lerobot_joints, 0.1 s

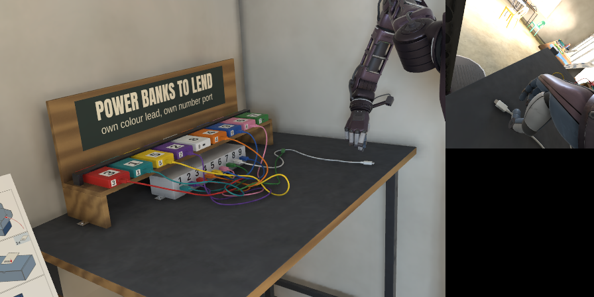R joints 60 139 -137 104 -7 44 33, -31 -427 881, 0 0 -100, 83 55 0, 10, tips 14 23 91, 14 56 92, 5 36 62, -8 34 56, -18 33 50. Torso joints 692. Base. Camera 978 532 1322, -47 -83 -29, -85 51 -9
{"j1.pos": 60.1, "j2.pos": 139.5, "j3.pos": -137.1, "j4.pos": 104.2, "j5.pos": -7.2, "j6.pos": 44.4, "j7.pos": 32.9, "grip.pos": 13, "thumb_x.pos": 14.2, "thumb_y.pos": 23.0, "thumb_z.pos": 90.7, "index_x.pos": 14.4, "index_y.pos": 55.6, "index_z.pos": 91.7, "middle_x.pos": 5.2, "middle_y.pos": 36.3, "middle_z.pos": 62.2, "ring_x.pos": -8.2, "ring_y.pos": 33.8, "ring_z.pos": 55.6, "little_x.pos": -17.6, "little_y.pos": 32.7, "little_z.pos": 49.6, "t1.pos": 692.1, "forward.pos": 0.0, "left.pos": 0.0, "turn_left.pos": 0.0}

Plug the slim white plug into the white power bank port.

{"j1.pos": 63.8, "j2.pos": 138.2, "j3.pos": -140.9, "j4.pos": 103.2, "j5.pos": -7.9, "j6.pos": 42.5, "j7.pos": 31.3, "grip.pos": 13, "thumb_x.pos": 14.3, "thumb_y.pos": 22.9, "thumb_z.pos": 90.7, "index_x.pos": 14.7, "index_y.pos": 55.3, "index_z.pos": 91.8, "middle_x.pos": 5.2, "middle_y.pos": 36.4, "middle_z.pos": 62.3, "ring_x.pos": -8.2, "ring_y.pos": 33.8, "ring_z.pos": 55.8, "little_x.pos": -18.1, "little_y.pos": 32.7, "little_z.pos": 50.3, "t1.pos": 692.1, "forward.pos": 0.2, "left.pos": 0.0, "turn_left.pos": 0.0}
